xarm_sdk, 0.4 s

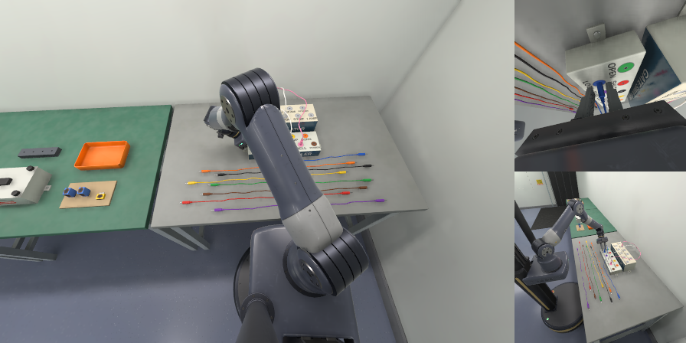R 528 169 67, 9 -66 -75, 99 14 0, 23. Base. Camera 8 157 740, 50 1 -87, 3 -100 0
arm.set_servo_cartesian([527.8, 169.0, 67.3, 179.8, 41.7, 97.7])
arm.set_gripper_position(181)
base.move(0.0, 0.0, 0.0)

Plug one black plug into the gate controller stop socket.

arm.set_servo_cartesian([525.4, 178.6, 100.1, 179.8, 40.7, 97.7])
base.move(0.2, 0.0, 0.0)
